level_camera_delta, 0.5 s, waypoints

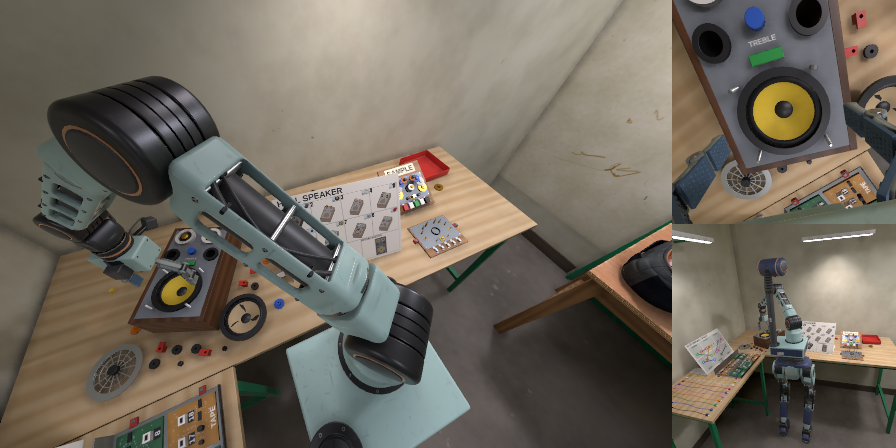R -464 585 253, 0 100 0, 100 0 3, 138. Base. Head -24 52. Camera 1548, 0 79 61, 100 0 0

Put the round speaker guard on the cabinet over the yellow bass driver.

R500501501500499499500 B500514500 E500500
